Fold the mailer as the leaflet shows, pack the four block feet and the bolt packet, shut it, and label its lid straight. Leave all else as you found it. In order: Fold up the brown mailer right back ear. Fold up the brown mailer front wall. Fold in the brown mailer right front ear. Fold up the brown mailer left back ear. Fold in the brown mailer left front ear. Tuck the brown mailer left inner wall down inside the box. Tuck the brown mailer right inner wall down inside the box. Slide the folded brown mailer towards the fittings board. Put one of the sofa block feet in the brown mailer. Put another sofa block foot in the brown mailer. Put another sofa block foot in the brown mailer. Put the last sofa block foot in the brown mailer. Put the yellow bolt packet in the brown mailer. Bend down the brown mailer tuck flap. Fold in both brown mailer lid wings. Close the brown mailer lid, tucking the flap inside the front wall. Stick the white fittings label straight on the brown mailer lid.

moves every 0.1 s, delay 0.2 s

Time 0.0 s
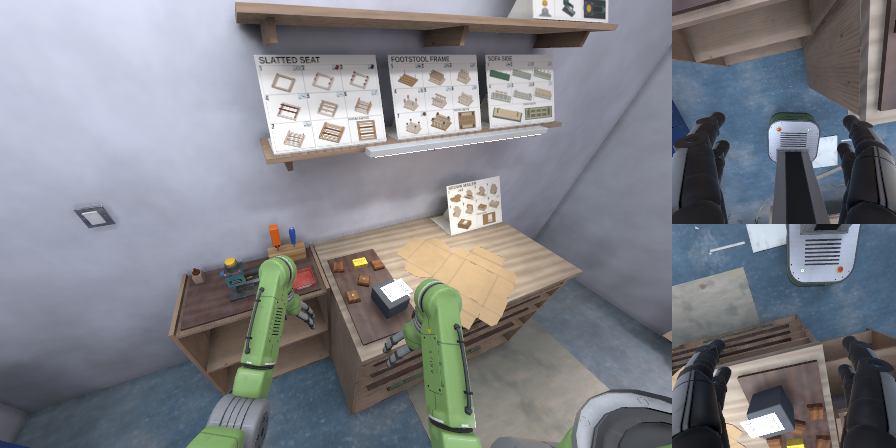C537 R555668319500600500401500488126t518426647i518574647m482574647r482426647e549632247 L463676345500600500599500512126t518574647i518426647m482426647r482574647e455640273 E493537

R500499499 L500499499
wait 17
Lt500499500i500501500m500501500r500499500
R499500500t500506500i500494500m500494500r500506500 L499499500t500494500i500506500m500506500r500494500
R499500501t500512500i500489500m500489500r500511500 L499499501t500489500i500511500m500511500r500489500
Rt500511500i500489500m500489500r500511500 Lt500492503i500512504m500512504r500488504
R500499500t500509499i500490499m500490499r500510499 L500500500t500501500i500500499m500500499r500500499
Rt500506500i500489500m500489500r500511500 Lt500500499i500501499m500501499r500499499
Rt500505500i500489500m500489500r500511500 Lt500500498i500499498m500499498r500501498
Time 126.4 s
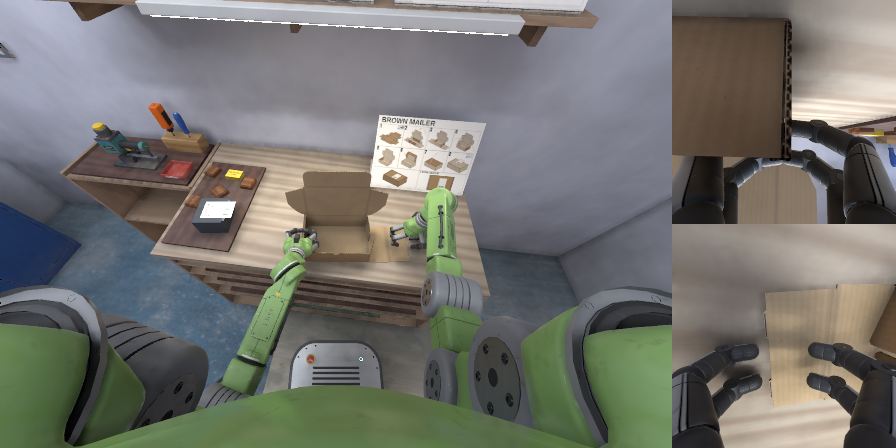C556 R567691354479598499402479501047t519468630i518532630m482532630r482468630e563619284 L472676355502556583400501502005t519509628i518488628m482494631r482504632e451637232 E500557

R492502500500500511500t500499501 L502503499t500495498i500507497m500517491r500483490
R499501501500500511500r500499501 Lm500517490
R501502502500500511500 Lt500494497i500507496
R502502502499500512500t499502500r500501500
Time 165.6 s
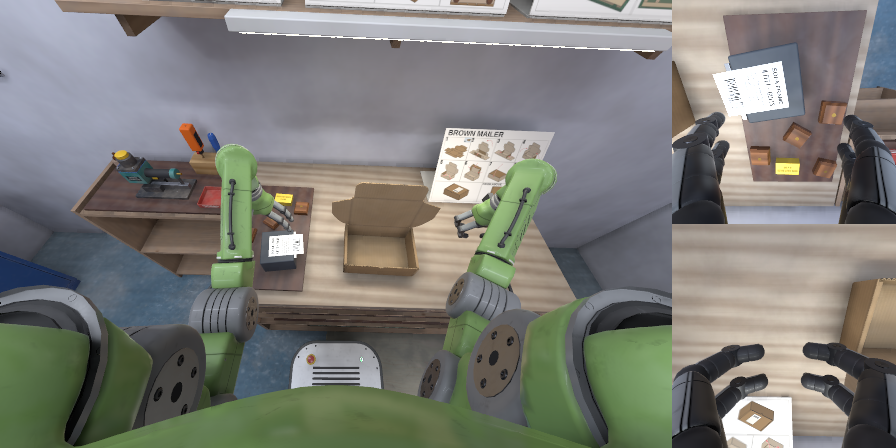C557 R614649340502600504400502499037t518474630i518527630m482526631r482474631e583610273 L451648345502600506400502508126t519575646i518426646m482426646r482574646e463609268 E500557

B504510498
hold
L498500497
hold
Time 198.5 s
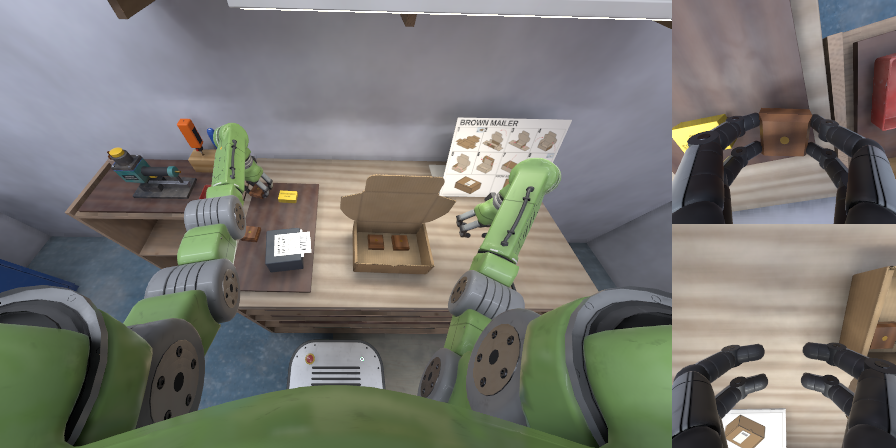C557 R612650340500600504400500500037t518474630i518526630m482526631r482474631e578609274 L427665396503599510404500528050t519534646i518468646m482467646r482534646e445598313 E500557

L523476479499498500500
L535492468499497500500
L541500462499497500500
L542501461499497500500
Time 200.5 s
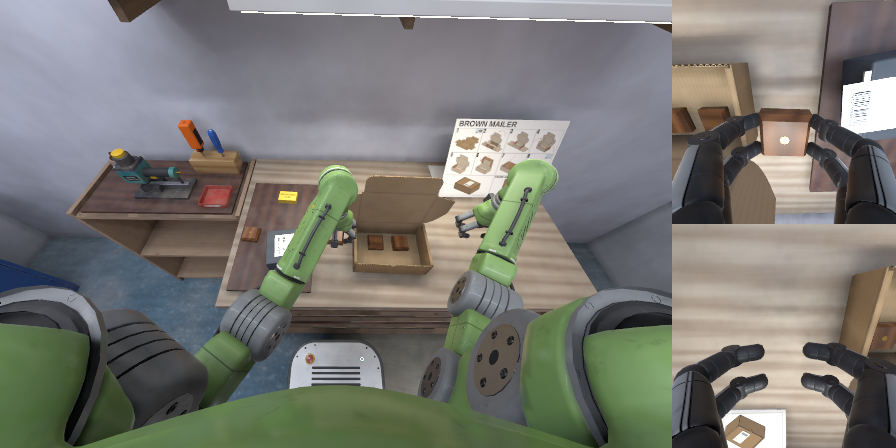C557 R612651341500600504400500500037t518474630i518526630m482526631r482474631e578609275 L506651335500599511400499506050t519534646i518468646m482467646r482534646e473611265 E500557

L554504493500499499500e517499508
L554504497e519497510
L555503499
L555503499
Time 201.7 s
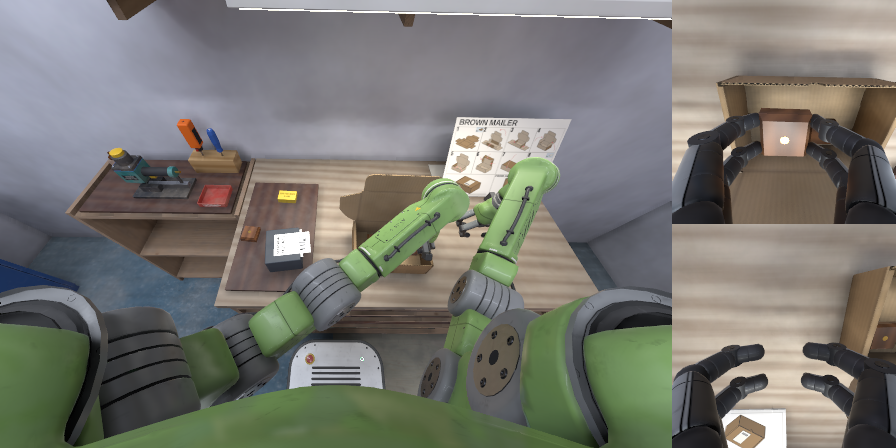C557 R612650341500600504400500500037t518474630i518526630m482526631r482474631e577609274 L559652329500599511400500503050t519534646i518468646m482467646r482534646e503600276 E500557

L503516502
L504531504500499500500
L503538503
L503538502
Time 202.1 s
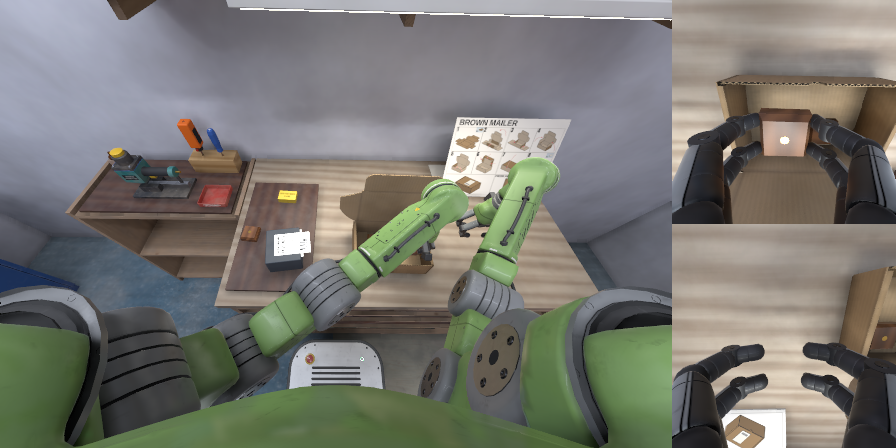C557 R612650341500600504400500500037t518474630i518526630m482526631r482474631e577609275 L560655330501599511400500503050t519534646i518468646m482467646r482534646e503602276 E500557

L502533501500500500500
L502526500
L502519500
L503513500
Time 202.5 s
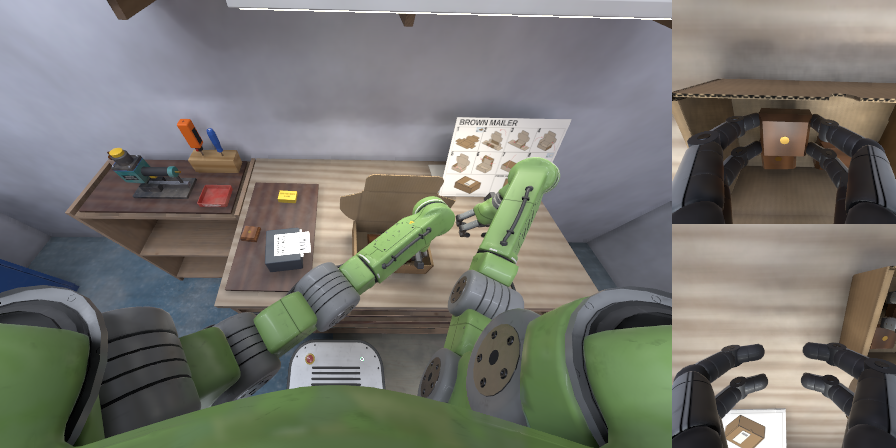C557 R612650341500600504400500500037t518474630i518526630m482526631r482474631e577609274 L560670330500599510400500502050t519534646i518468646m482467646r482534646e504607277 E500557

L503507501
hold
hold
hold
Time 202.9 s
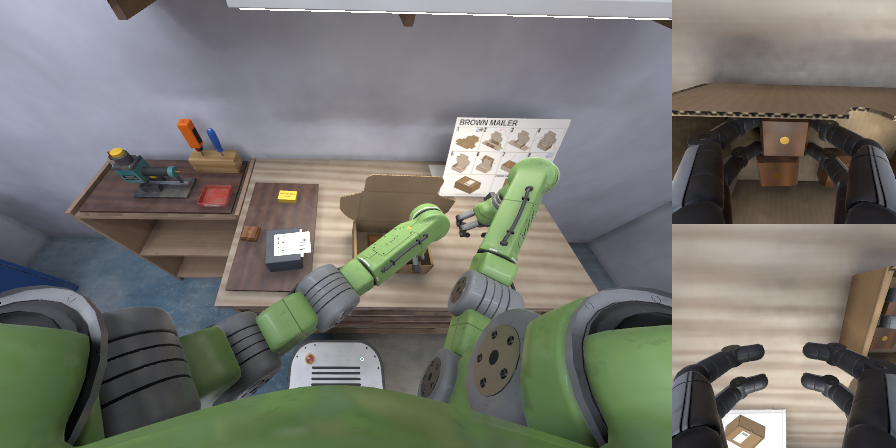C557 R612650341500600504400500500037t518474630i518526630m482526631r482474631e577609274 L560675330500599510400500502050t519534646i518468646m482467646r482534646e504609277 E500557

hold
hold
L503503502
hold
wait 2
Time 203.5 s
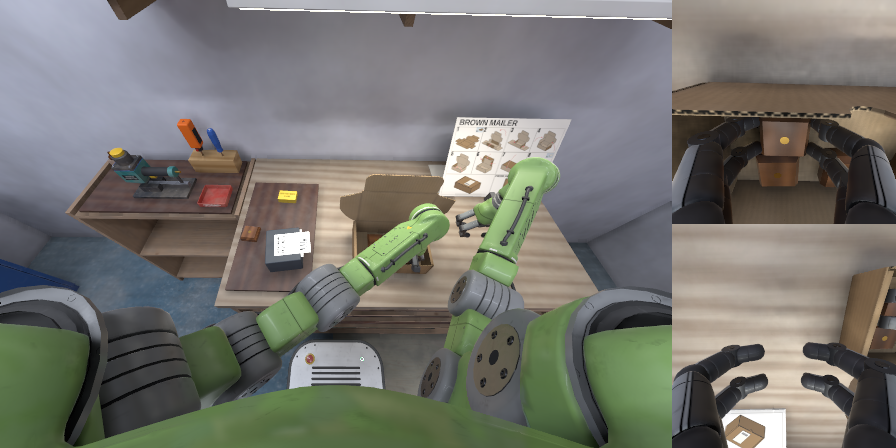C557 R612650341500600504400500500037t518474630i518526630m482526631r482474631e577609275 L560676331500599510400500502050t519534646i518468646m482467646r482534646e504609277 E500557

Lt500492499i500512498m500512498r500487498
Lt500499500i500501500m500501500r500499500
Lt500501500i500499500m500499500r500501500
Lt500502500i500499500m500499500r500501500
Lt500502500i500498500m500498500r500502500
Lt500502500i500498500m500498500r500502500
Lt500508500i500490500m500491500r500508500
Lt500513500i500486500m500486500r500513500
Lt500513500i500483500m500485500r500514500
Li500490500
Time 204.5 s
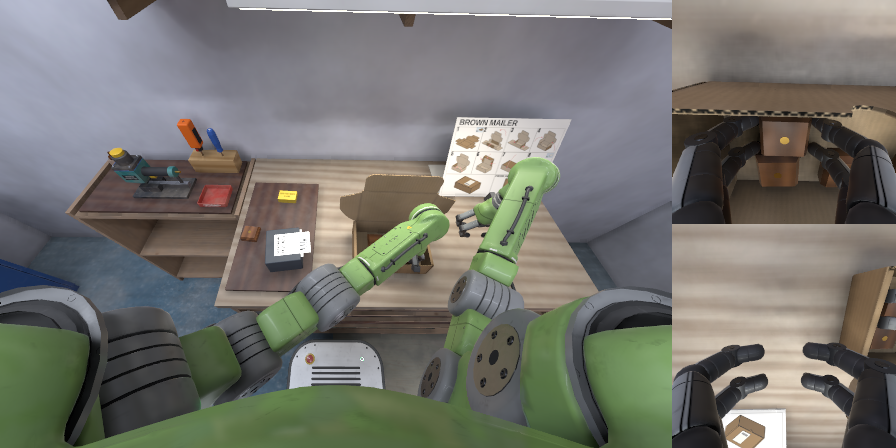C557 R612650341500600504400500500037t518474630i518526630m482526631r482474631e577609274 L560676331500599510400500502060t519539646i518463646m482463647r482538647e504609277 E500557

hold
hold
hold
hold
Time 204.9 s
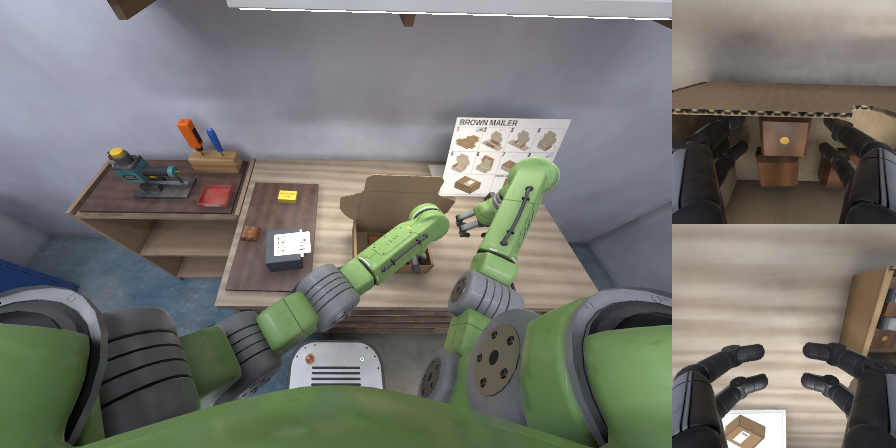C557 R612650341500600504400500500037t518474630i518526630m482526631r482474631e577609274 L560676331500599510400500502088t519552647i518448647m482448647r482552647e504609277 E500557

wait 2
L502498501
L502492501
L502482500
L502471500
L503464500
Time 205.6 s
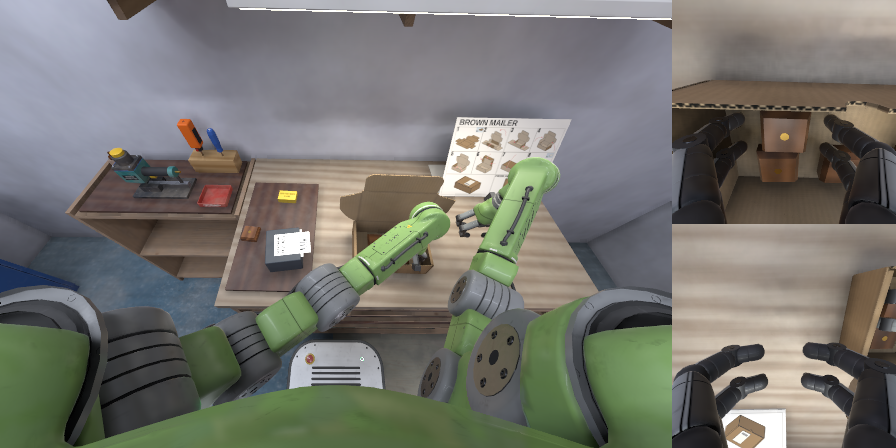C557 R612650341500600504400500500037t518474630i518526630m482526631r482474631e577609274 L560674331501599511400500502088t519552647i518448647m482448647r482552647e504608277 E500557

L503461500
Re492497498 L490469501e482497496
L467485502
L451495502
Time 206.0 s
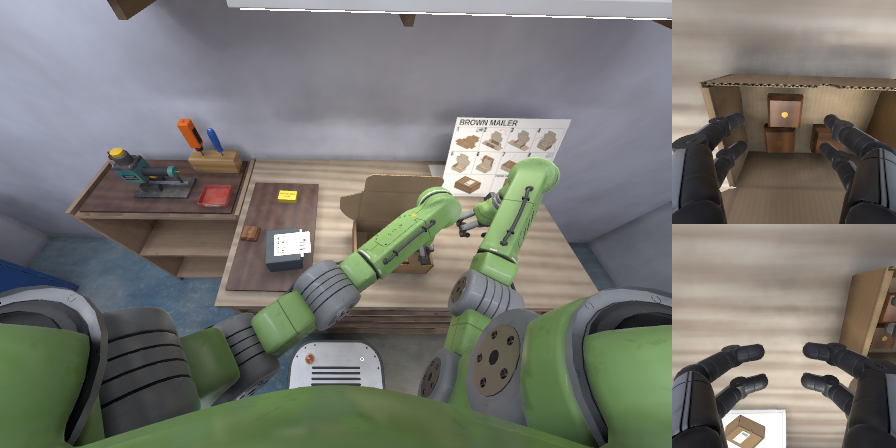C557 R612650341500600504400500500037t518474630i518526630m482526631r482474631e577609275 L560658331501599511400501502088t519552647i518448647m482448647r482552647e504602277 E500557

L446497501
L446497501
L447498502
L449498504
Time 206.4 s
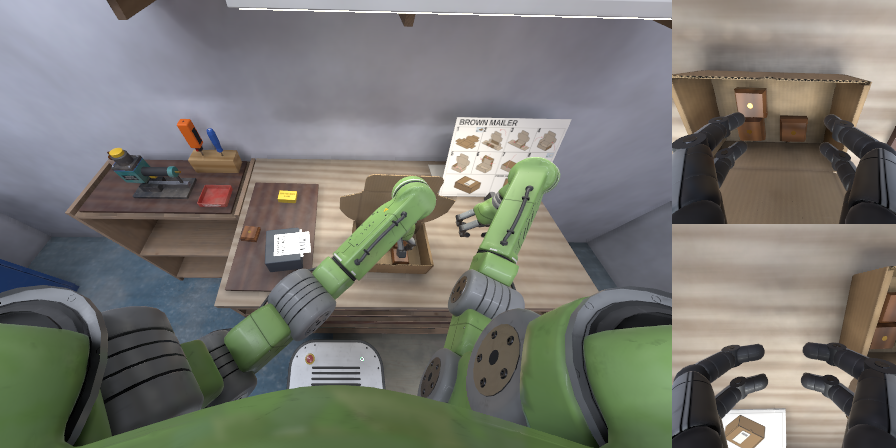C557 R612650341500600504400500500037t518474630i518526630m482526631r482474631e577609274 L541653331501599511400501502088t519552646i518448647m482448647r482552647e490606272 E500557

L449498508
L449497512499501502500
L449497516
L450497518500501501500
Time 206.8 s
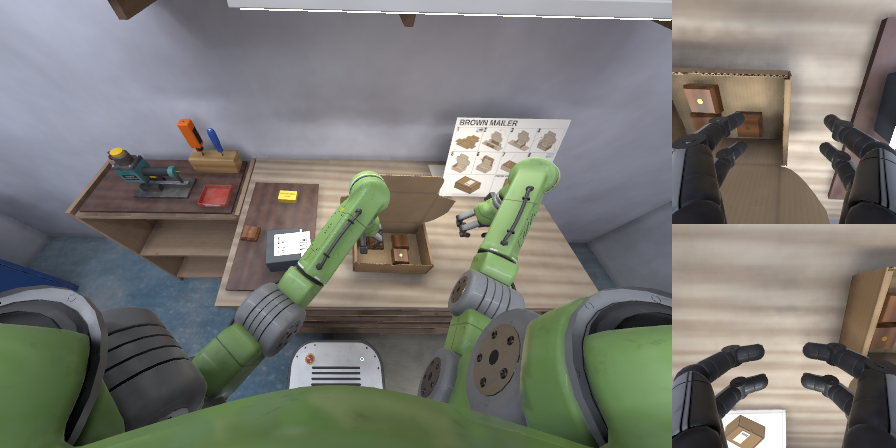C557 R612650341500600504400500500037t518474630i518526630m482526631r482474631e578609275 L517651333501599511400501502088t519552647i518448647m482448647r482552647e477609267 E500557

L450497518500502501500
L450497517
L449498514500501501500
L448499511500501501500
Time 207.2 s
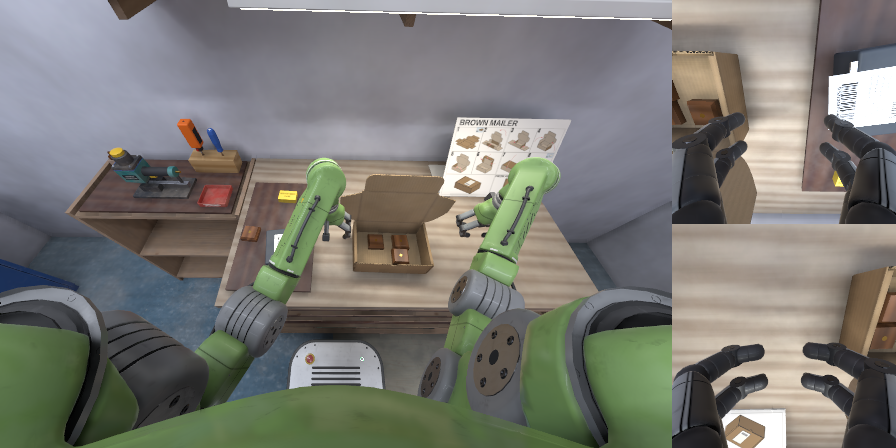C557 R612650341500600504400500500037t518474630i518526630m482526631r482474631e578609275 L495649341501599510400501505088t519552647i518448647m482448647r482552647e470609266 E500557

L447500508500501502500
L447500506501502501500
L448501506
L448501506500501501500
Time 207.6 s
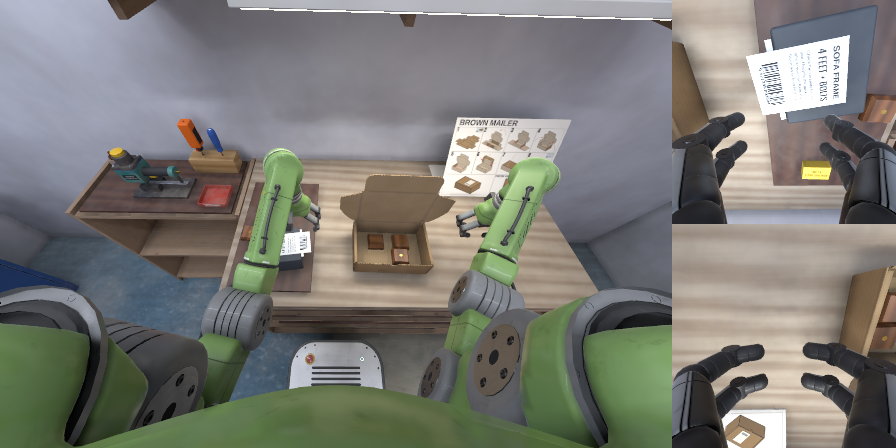C557 R612650341500600504400500500037t518474630i518526630m482526631r482474631e578609275 L471648346501599510400501506088t519552647i518448647m482448647r482552647e463609267 E500557

L447500506500501502500
L447500506500501502500
L448500506500501501500
L457507505
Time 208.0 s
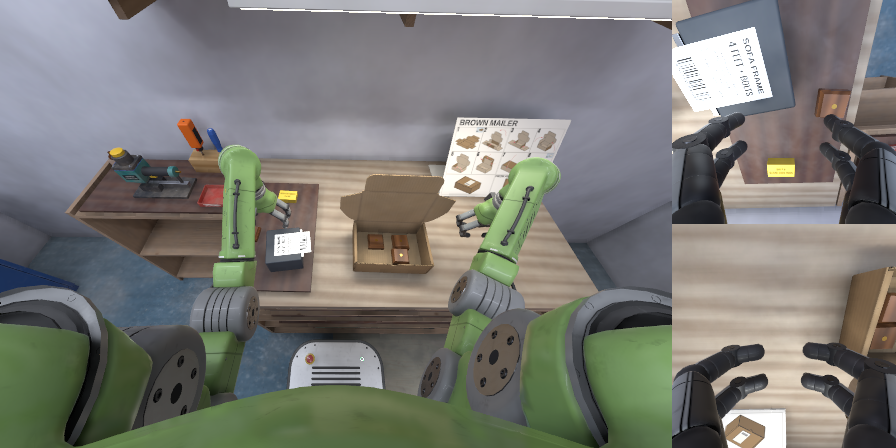C557 R612650341500600504400500500037t518474630i518526630m482526631r482474631e578609275 L447648349502599510400501509088t519552646i518448647m482448647r482552647e457610269 E500557

L476521502501501501500
L490525500
L497517499
L500508499
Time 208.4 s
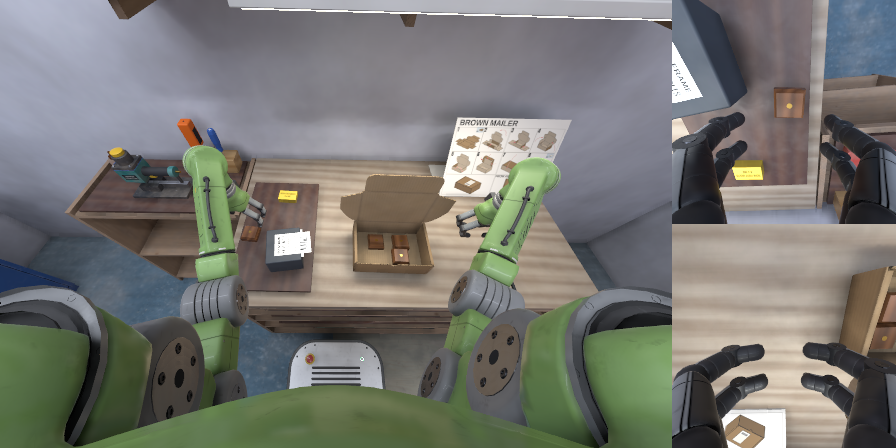C557 R612650341500600504400500500037t518474630i518526630m482526631r482474631e578609274 L429652351502599510401501511088t519552646i518448647m482448647r482552647e452612273 E500557

L502504499
hold
hold
hold
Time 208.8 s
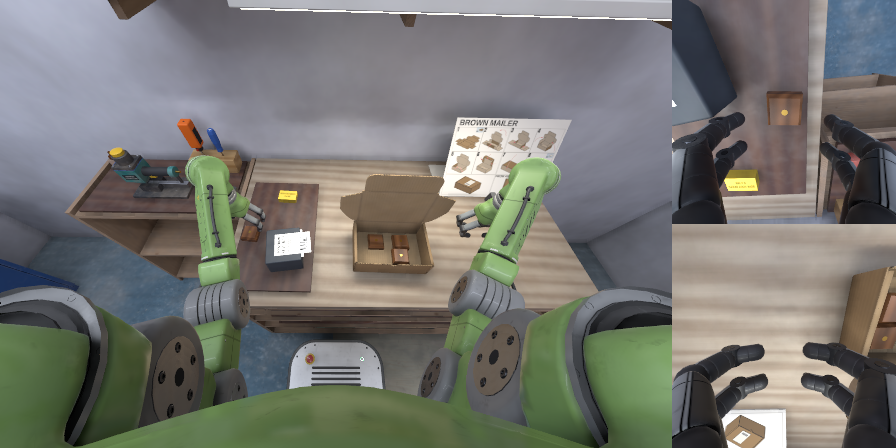C557 R612650341500600504400500500037t518474630i518526630m482526631r482474631e578609275 L427657351501599511401500511088t519552646i518448647m482448647r482552647e451615272 E500557

hold
hold
L502499498
hold
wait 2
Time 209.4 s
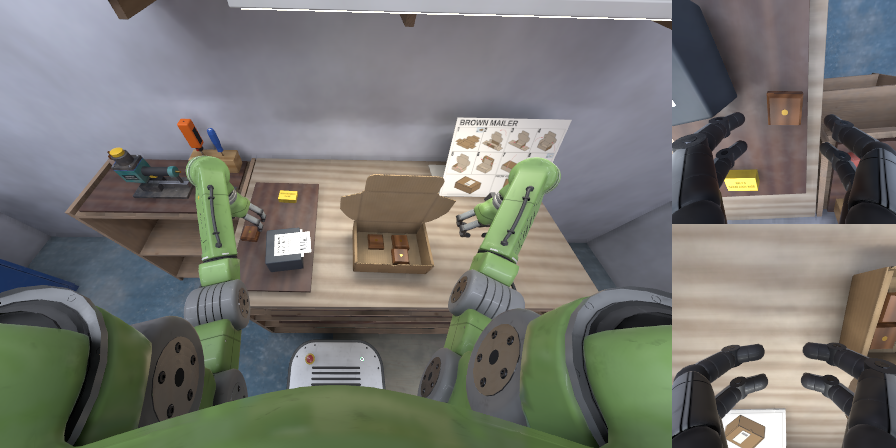C557 R612650341500600504400500500037t518474630i518526630m482526631r482474631e578609274 L428657351501599511401500511088t519552646i518448647m482448647r482552647e451615272 E500557

L501515497499499500500t500492500i500505500m500505500r500495500
L501529496
L501529497i500505500m500505500r500495500
L501522498t500499500i500505500m500505500r500495500
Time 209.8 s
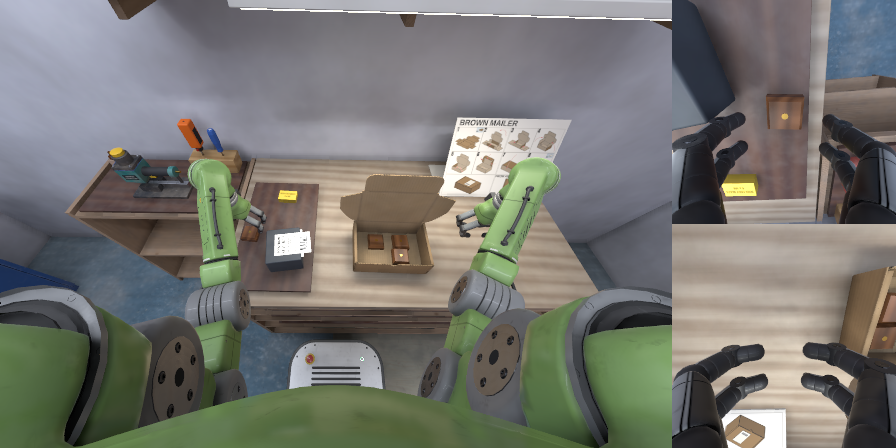C557 R612650341500600504400500500037t518474630i518526630m482526631r482474631e578609275 L427662350501600510401500510082t519548647i518450647m482450647r482550647e451616272 E500557

L502516499i500505500m500505500r500495500
L502512499i500505500m500505500r500495500
L502507499t500498500i500505500m500505500r500495500
L502504498t500496500i500505500m500505500r500495500
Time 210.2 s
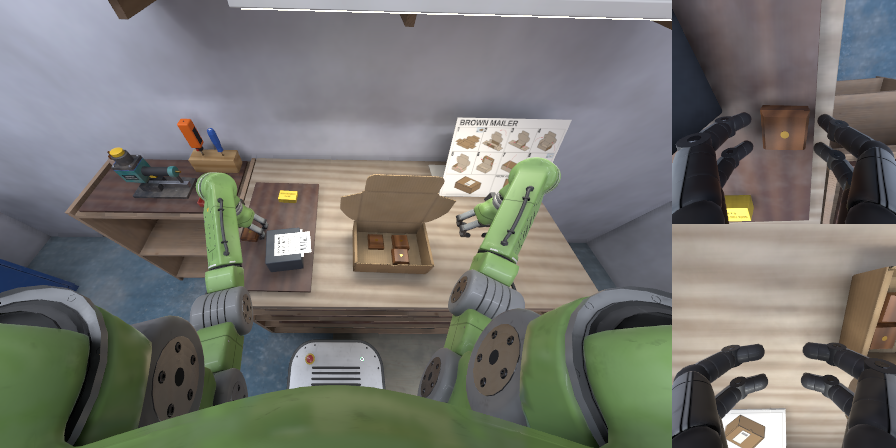C557 R612650341500600504400500500037t518474630i518526630m482526631r482474631e578609274 L427671350501600510400500510073t519545647i518456647m482456647r482544647e452620270 E500557

Lt500495500i500505500m500505500r500495500
Lt500495500i500505500m500505500r500495500
Lt500495500i500505500m500505500r500495500
Lt500495500i500505500m500505500r500495500
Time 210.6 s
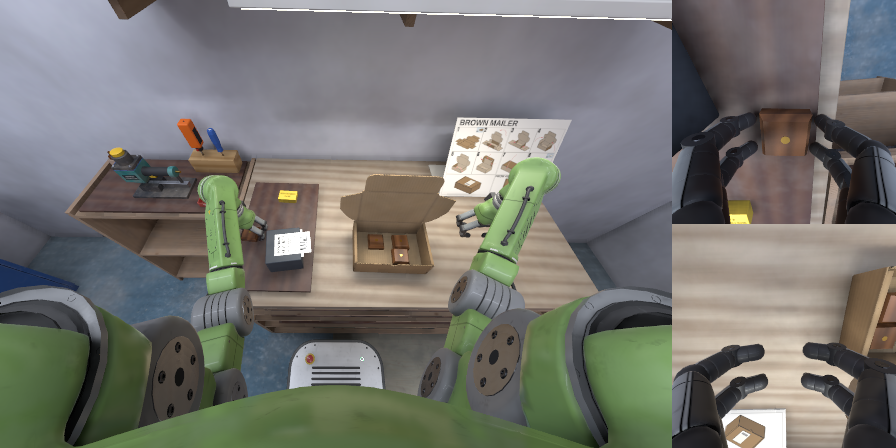C557 R612650341500600504400500500037t518474630i518526630m482526631r482474631e578609275 L427672350501600510401500510063t519541647i518462647m482461647r482539647e452621270 E500557

Lt500495500i500505500m500505500r500495500
Lt500495500i500505500m500505500r500499500
Lt500499500i500501500m500501500r500499500
Lt500494499i500510498m500510498r500489498
Lt500487497i500519495m500519495r500479495
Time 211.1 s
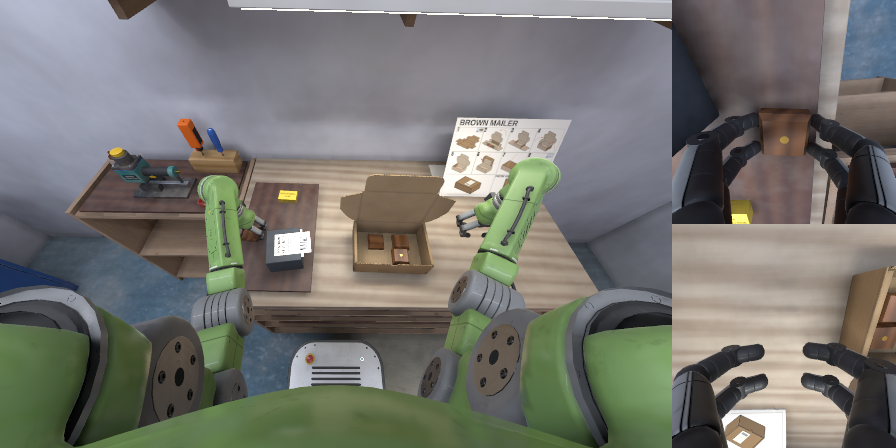C557 R612650341500600504400500500037t518474630i518526630m482526631r482474631e578609275 L427672350501599510401500510053t519535647i518466647m482466647r482535647e452621270 E500557

Lt500482496i500525493m500525493r500474493
Lt500483496
hold
L501499499
L501492499
L501483499
L502469499
L503457499
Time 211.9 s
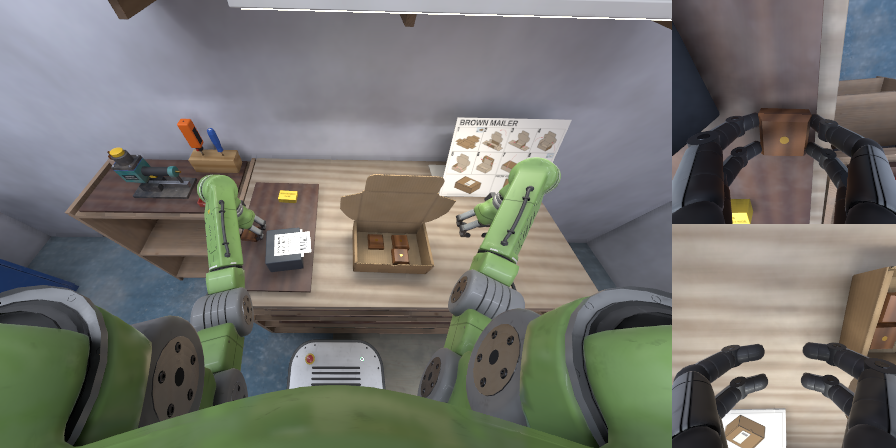C557 R612650341500600504400500500037t518474630i518526630m482526631r482474631e578609274 L427671350501599510400500510050t519534646i518467646m482467646r482533646e452620270 E500557

L506455499
L512460498
L528475496499499500500
L545492494
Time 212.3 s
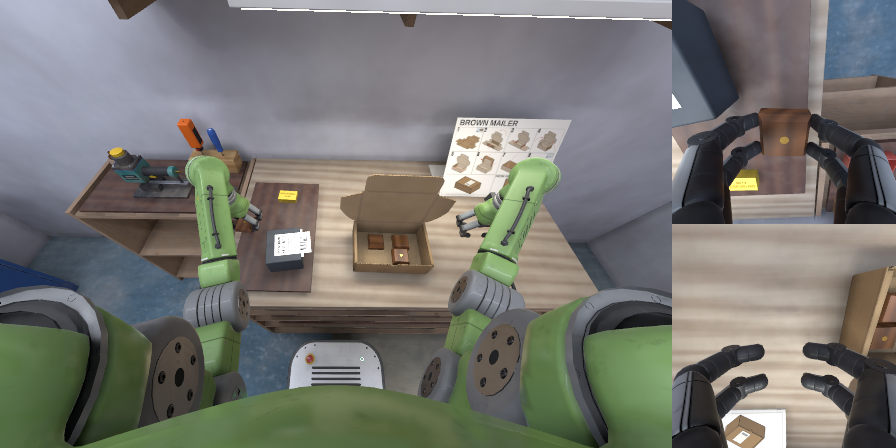C557 R612650341500600504400500500037t518474630i518526630m482526631r482474631e578609275 L428654350501599511400500510050t519534646i518467646m482467646r482533646e452613272 E500557

L552500494499499500500
L553500494500499499500
Re491497497 L553500494500499499500e508507496
L552501494e508507498
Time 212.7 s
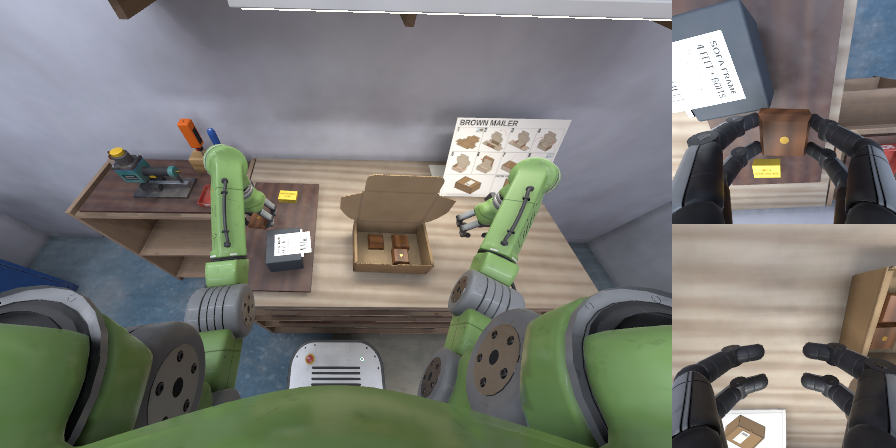C557 R612650341500600504400500500037t518474630i518526630m482526631r482474631e578609275 L444648348500600510400499508050t519534646i518467646m482467646r482533646e457609269 E500557

L552501494499499500500e507501498
L552501494e507498498
L552501493500499499500e507500499
L552501492500498499500e507501499
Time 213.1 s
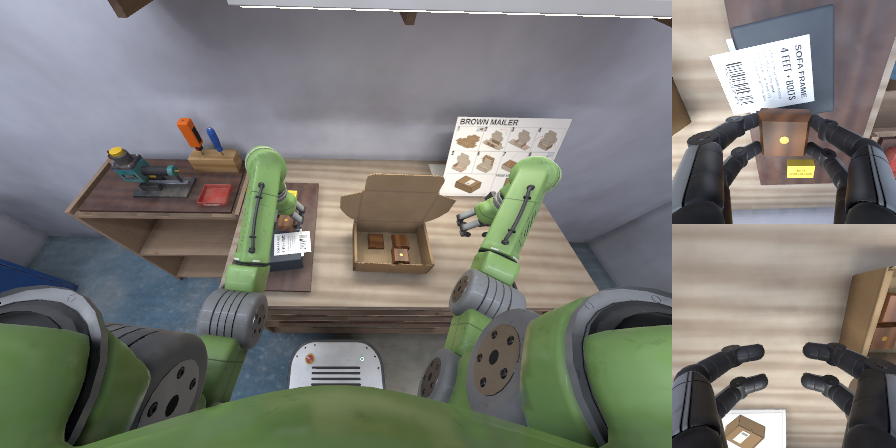C557 R612649341500600504400500500037t518474630i518526630m482526631r482474631e578608275 L467647346500599510400499507050t519534646i518467646m482467646r482533646e463610267 E500557

L551502488e507504497
L549504484e506505494
L548505482500499499500e505503493
L548505482e506500493
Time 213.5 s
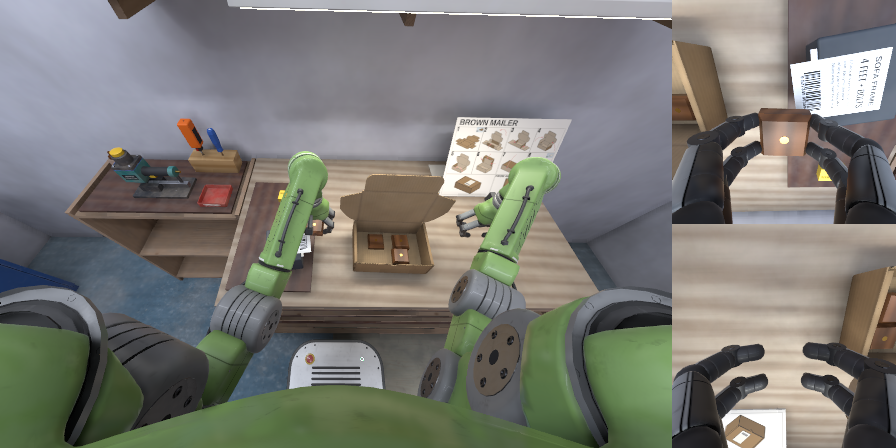C557 R612649341500600504400500500037t518474630i518526630m482526631r482474631e578608274 L489648342500599510400499505050t519534646i518467646m482467646r482533646e469610267 E500557

L549505482499499499500e507500495
L549505483e508500497
L550504488e510498501
L550504494e513496505
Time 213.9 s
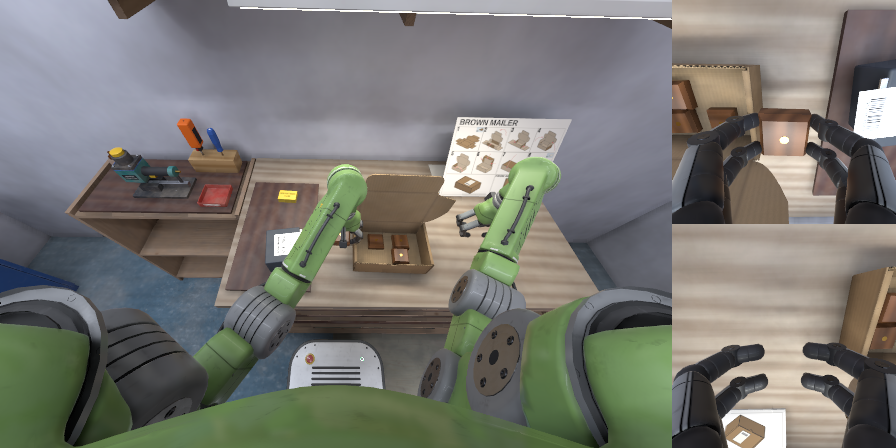C557 R612649341500600504400500500037t518474630i518526630m482526631r482474631e578608275 L510650334500599510400499503050t519534646i518467646m482467646r482533646e475610266 E500557

L548505498
L543504499
L529503500
L515502500
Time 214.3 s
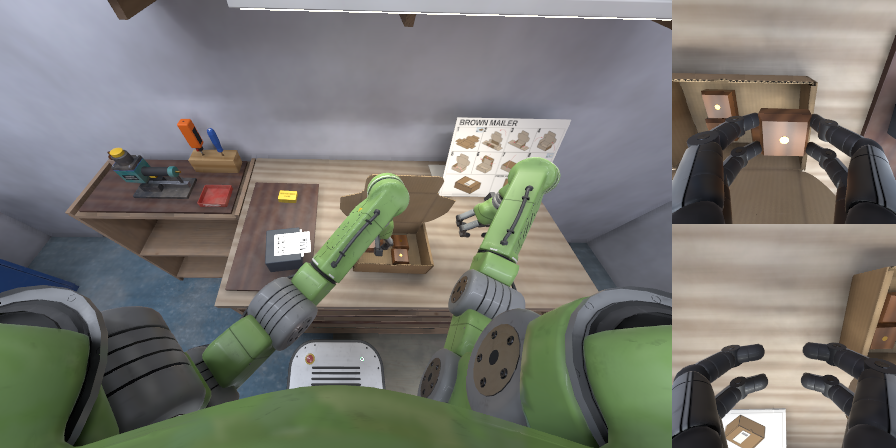C557 R612650341500600504400500500037t518474630i518526630m482526631r482474631e578608274 L531652331499600509400499503050t519534646i518467646m482467646r482533646e485607270 E500557

L506502500
hold
hold
hold
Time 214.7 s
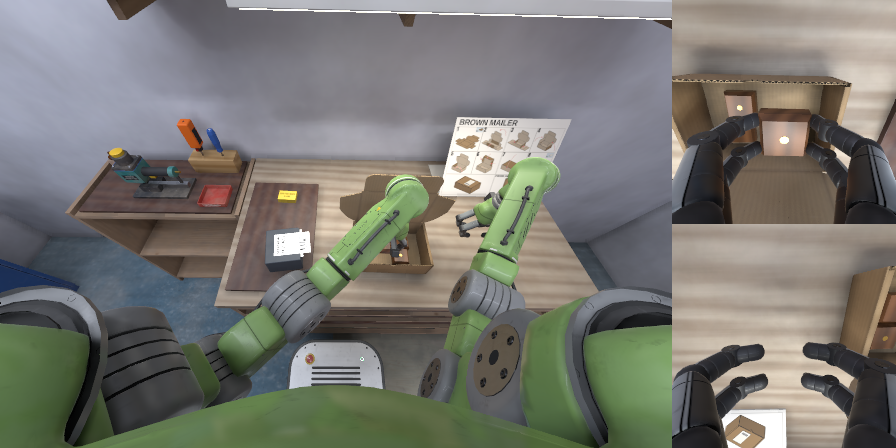C557 R612650341500600504400500500037t518474630i518526630m482526631r482474631e577608274 L539652331500600509400500503050t519534646i518467646m482467646r482533646e490606272 E500557

hold
hold
L502502501
hold
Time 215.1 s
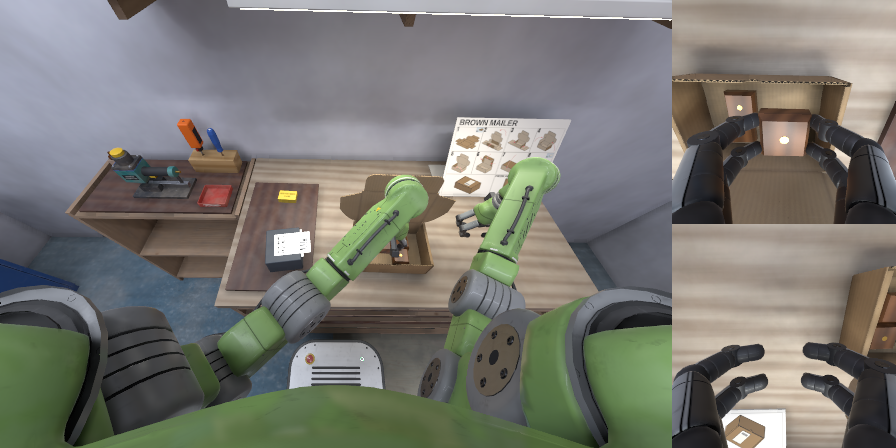C557 R612650341500600504400500500037t518474630i518526630m482526631r482474631e577608274 L539652331500600510400500503050t519534646i518467646m482467646r482533646e490606272 E500557

L502502501
hold
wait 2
L501515500501499500500
L501529499
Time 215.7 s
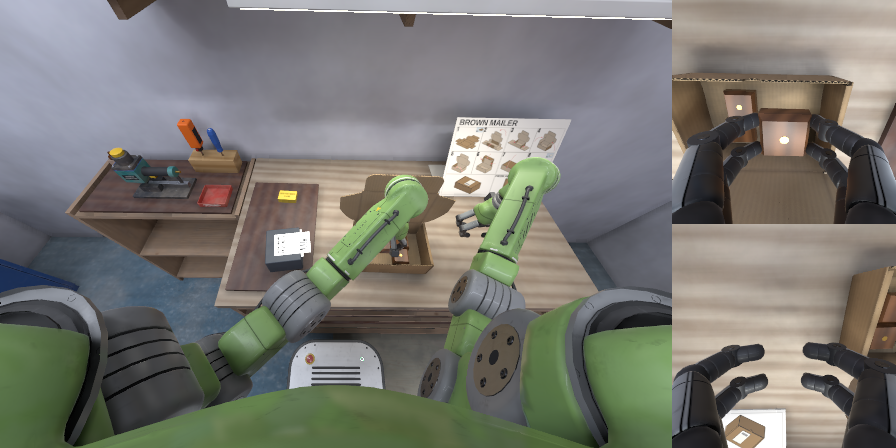C557 R612650341500600504400500500037t518474630i518526630m482526631r482474631e577608274 L539653331500600510400500503050t519534646i518467646m482467646r482533646e490606272 E500557

L501536499
L501537500500500500500
L501533500
L502525500
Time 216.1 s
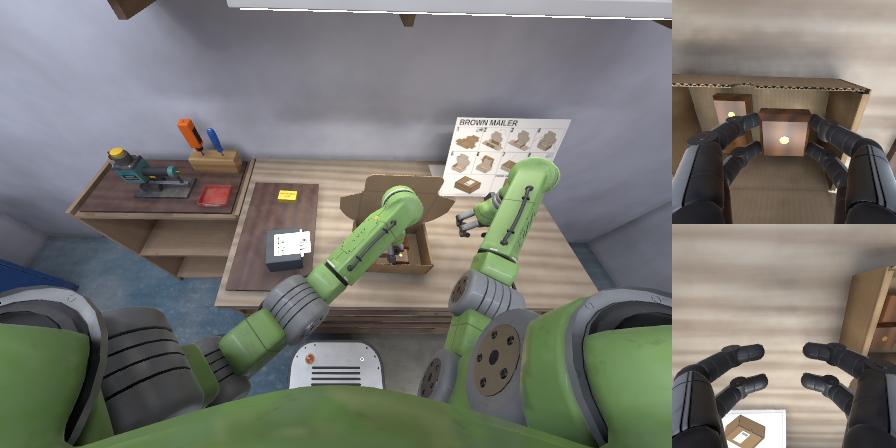C557 R612650341500600504400500500037t518474630i518526630m482526631r482474631e578608274 L539663331500599510400500502050t519534646i518467646m482467646r482533646e489611271 E500557

L502518500
L501512500
L502506500
hold
